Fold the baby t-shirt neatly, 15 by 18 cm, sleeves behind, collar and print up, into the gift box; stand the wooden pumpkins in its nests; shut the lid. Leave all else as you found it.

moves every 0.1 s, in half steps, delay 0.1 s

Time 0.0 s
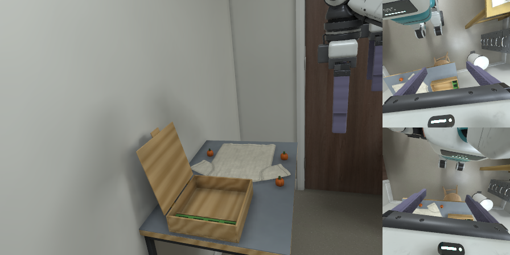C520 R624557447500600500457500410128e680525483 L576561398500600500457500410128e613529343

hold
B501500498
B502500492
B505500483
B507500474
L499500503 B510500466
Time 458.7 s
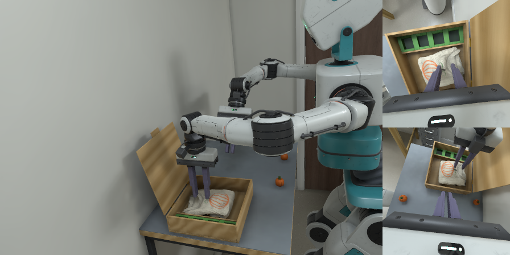C520 R521617489472584453407489536009e584560581 L490637453498600500407498536032e536562393

L494516502499500498500
L497516503
L499514503
L500514500499498498500
L500514500
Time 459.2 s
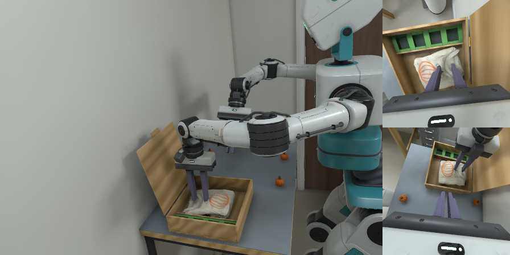C520 R521617489472584453407489536009e584560581 L489641454499600500407500537032e535563395

L498514501
L499514503
L501514502
L500512500
L500510500
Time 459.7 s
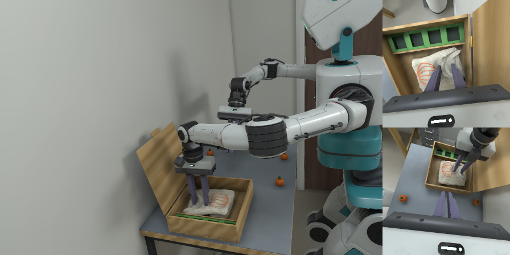C520 R521617489472584453407489536009e584560581 L489645454500600499407501536032e534564396

L500508500500500500497
L500504500500500500508
hold
hold
hold
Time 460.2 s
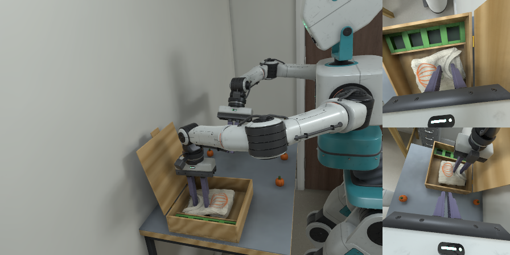C520 R521617489472584453407489536009e584560581 L489647454501600499407501536030e534565397

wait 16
L500500500500500500495
hold
L498500501500500500494
hold
L500502500
hold
L500502500500500500496
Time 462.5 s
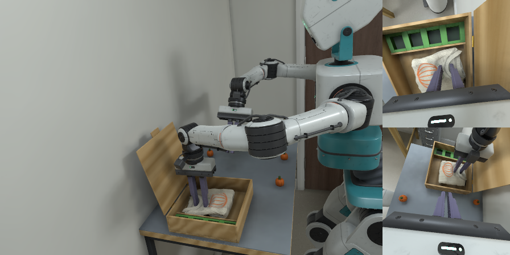C520 R521617489472584453407489536009e584560581 L489647454501600499407501536024e534565397

hold
L502500499500500500494
L504500499
L504500499501500502496
L504500499
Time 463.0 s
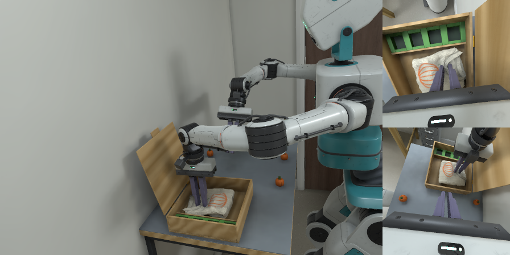C520 R521617489472584453407489536009e584560581 L489647454501600499407501536015e534565396

L506500498500500500497
L505500496
L503500497500500500495
L504500499
L504500499e500494500
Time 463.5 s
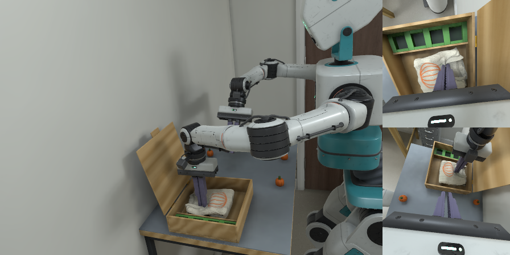C520 R521617489472584453407489536009e584560581 L490647453500600499407500536003e535565395

L506500498e500494500
L506500498e500496500
hold
hold
hold
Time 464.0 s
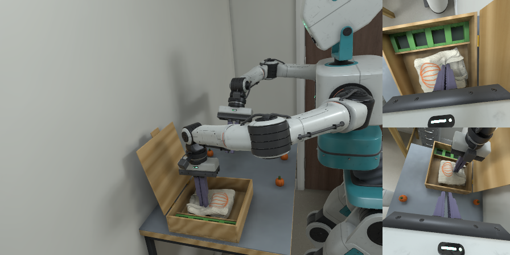C520 R521617489472584453407489536009e584560581 L491646453500600499407501536003e536564394

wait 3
L500494500503500501500
L501488502503502503500
L501486502503502503500
L498488501501500504500
L498490501501498504500
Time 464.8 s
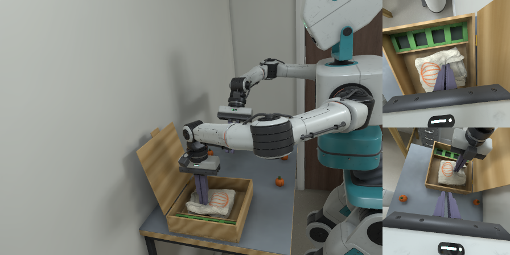C520 R521617489472584453407489536009e584560581 L491644453498600501407498537003e536563393

L499490503501500504500
L497490503502500506500
L496490501502500506500
L496492501502500506500
L496492501502500506500
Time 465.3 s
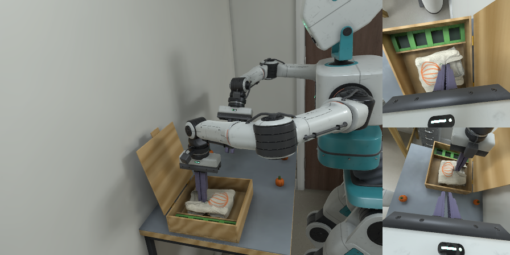C520 R521617489472584453407489536009e584560581 L491641453493600503407493536003e538563391

L496492501501500504500
L494494502501500504500
L493494505502500506500
L493494505503500507500
L493494505502500506500
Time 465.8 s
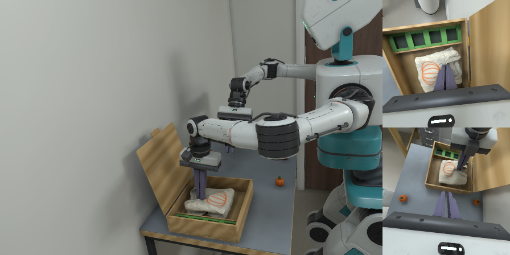C520 R521617489472584453407489536009e584560581 L489639454488599505407488536003e539562390

L493494503502500506500
L491494503503500507500
L491496503503500507500
L489496506502500506500
L489496506502500506500
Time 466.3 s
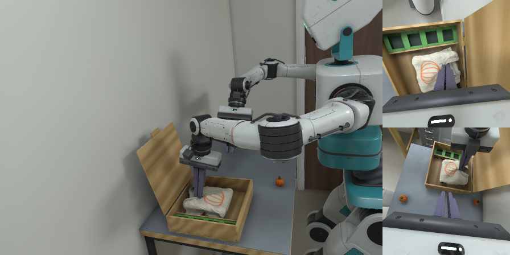C520 R521617489472584453407489536009e584560581 L487638455482598507408481535003e540562388

L489498506503500507500
L491498503503500507500
L494498502
hold
hold
L498506501
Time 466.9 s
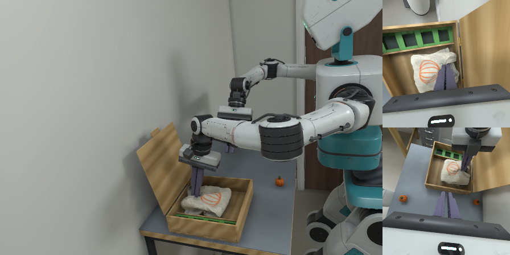C520 R521617489472584453407489536009e584560581 L485637456478597509409476535003e540562388

L496512501501500502500
L496516501
L496514501
L496514501
L498514501
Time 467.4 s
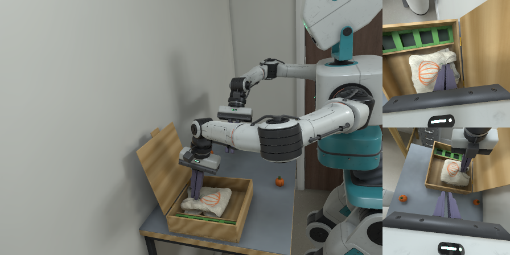C520 R521617489472584453407489536009e584560581 L484640457477597509410475535003e540563388

L498514501
L498514501
L498514501
L497514499
L499516498
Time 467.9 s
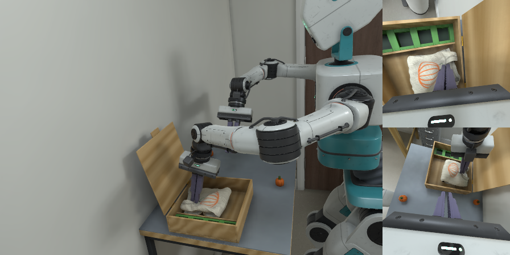C520 R521617489472584453407489536009e584560581 L483644457477597509410475535003e539565389

L500516500
hold
hold
hold
hold
L500502500
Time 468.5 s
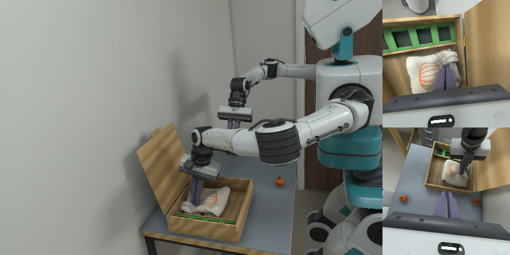C520 R521617489472584453407489536009e584560581 L483647457477597509410475535003e539566389

hold
L500504500499500498500
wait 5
L500504500
L502504499
L504502499499500498500
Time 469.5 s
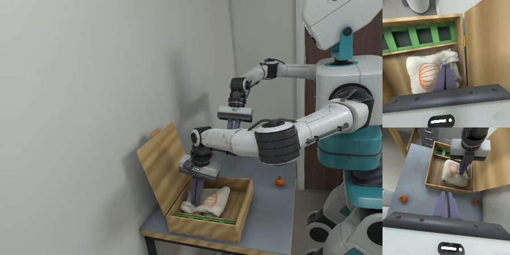C520 R521617489472584453407489536009e584560581 L483647457478597509409476535003e538566390

L506502498
L506504498499500498500
L507504497499500498500
L509506497499500496500
L509506497499500496500
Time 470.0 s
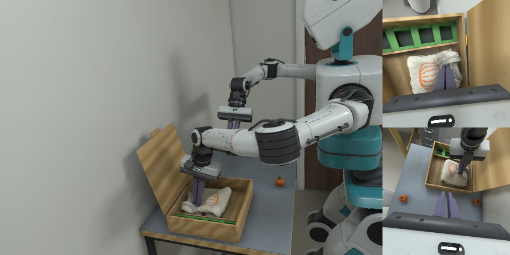C520 R521617489472584453407489536009e584560581 L485647457479597508409478535003e539566389

L512504498498500494500
L514506497
L513506495498500494500
L513506495498500494500
L513506495498500494500
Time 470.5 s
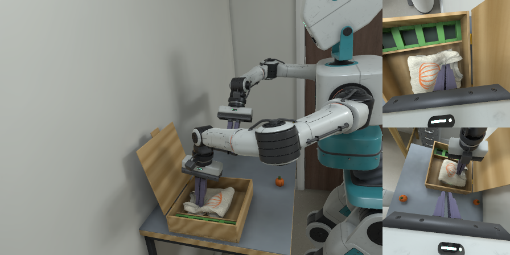C520 R521617489472584453407489536009e584560581 L487647456483598507408482535003e539566389

L518506496498500494500
L518506496498500494500
R500500500 L517506494497500493500
L517506494497500493500
L519506493497500493500
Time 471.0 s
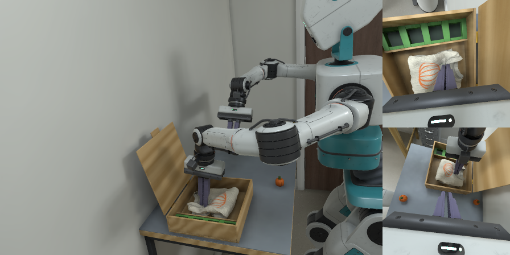C520 R521617489472584453407489536009e584560581 L491648455488599505408487536003e539566389

L515506494
hold
hold
hold
L502496499499500496500
L502494499498500494500
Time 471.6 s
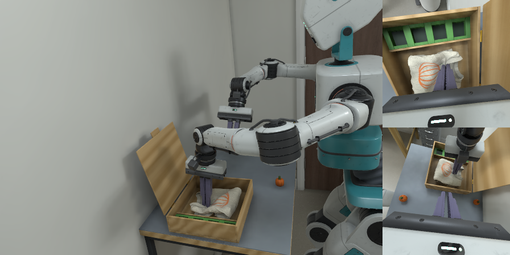C520 R521617489472584453407489536009e584560581 L493648455490599504407489536003e539566389

L500494500
L499492503499500498510
L497494503499500496504
L496496501499500496510
L494498502
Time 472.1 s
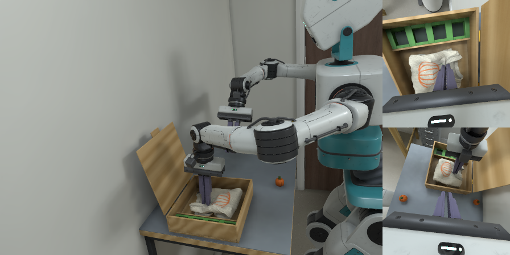C520 R521617489472584453407489536009e584560581 L493646455493600503407493536012e538565391

L494498502499500498510
L493500503
L493500503497500499520
L495500504
L494498502499500498505
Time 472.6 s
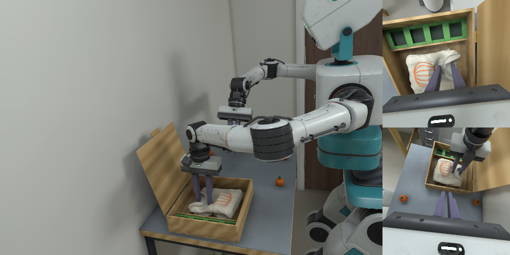C520 R521617489472584453407489536009e584560581 L491646455495600502407495536031e536565393

hold
L498500501
L499498503
hold
L500496500
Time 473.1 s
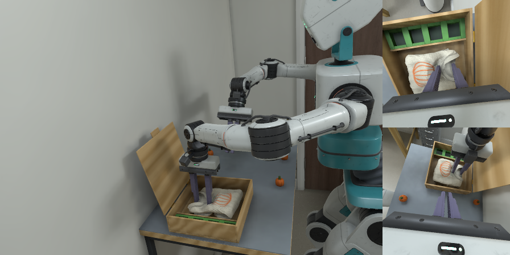C520 R521617489472584453407489536009e584560581 L491645456496600501407496536036e536565394

L500496500500500500503
L500494500
L502492499
L503488497
L503484497499500498500
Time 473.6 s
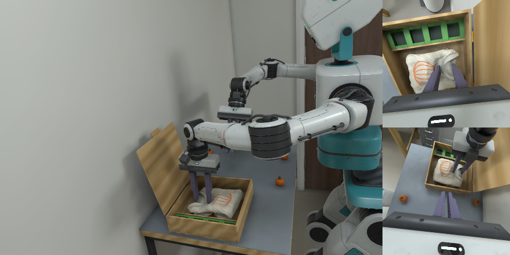C520 R521617489472584453407489536009e584560581 L491644456496600501407496536038e536564394

L503482497
L502480495499500498500
L506476493
L508474493499498498500
L508472493499498496500
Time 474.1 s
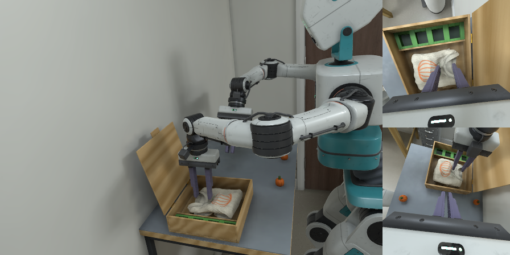C520 R521617489472584453407489536009e584560581 L492638455497600501407497536039e537563393

L507468491499500496500
L507466491499500496500
L508468493499500496500
L504480494
L501494497
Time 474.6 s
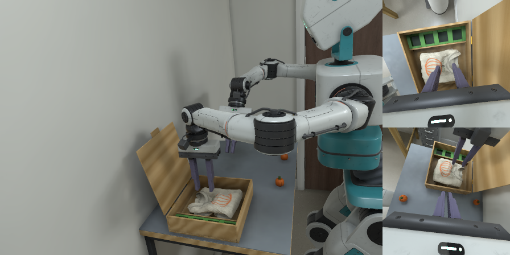C520 R521617489472584453407489536009e584560581 L494629452500600500407500536039e538560392

hold
hold
L504502499500500500510
L507504497500502500519
L515508494
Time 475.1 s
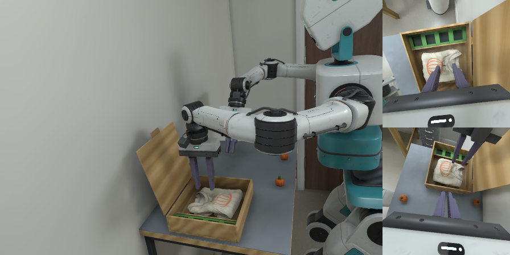C520 R521617489472584453407489536009e584560581 L495629452501600500407501536039e538560391

L523512494500500500523
L525516493
L524516491500500500505
L522516492
L521516494
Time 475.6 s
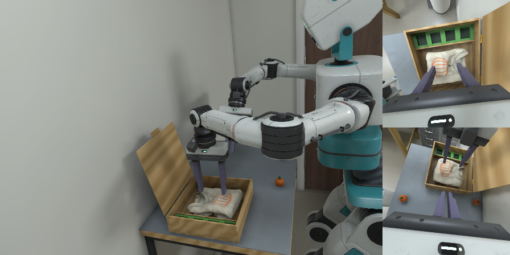C520 R521617489472584453407489536009e584560581 L501632450500600500407500536070e540562387

L516518496
L512518498
L509518497500500500500
L506518498500500500504
L502520499e500498500
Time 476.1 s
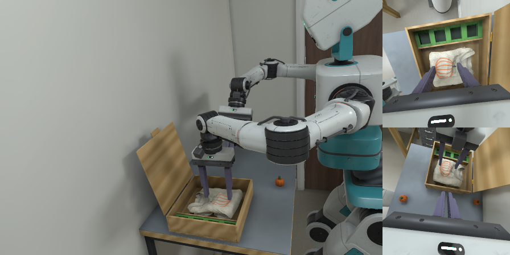C520 R521617489472584453407489536009e584560581 L504637449500600500407500536070e542563385

L501524502
L501524502
L500526500
L500524500
L500522500
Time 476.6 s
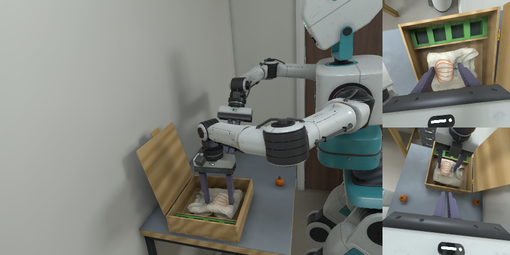C520 R521617489472584453407489536009e584560581 L505644449500600500407501536074e542564385

L500516500
L500510500
hold
L500502500500500500503
hold
L500502500500500500506
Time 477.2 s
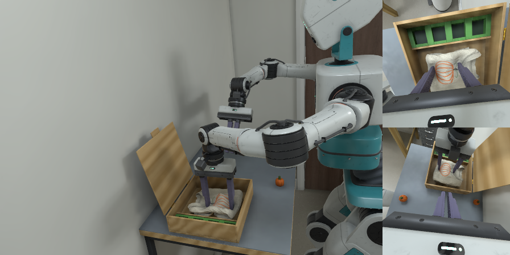C520 R521617489472584453407489536009e584560581 L505647449500600500407500536074e541565386

hold
hold
hold
L500502500500500500505
hold
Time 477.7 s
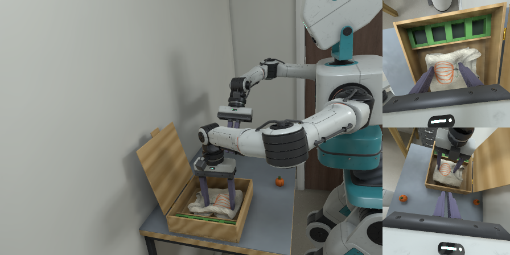C520 R521617489472584453407489536009e584560581 L505647449500600500407500536084e541565386

L500502500500500500505
hold
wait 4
L500498500
L500494500501500502503
L500490500501498502503
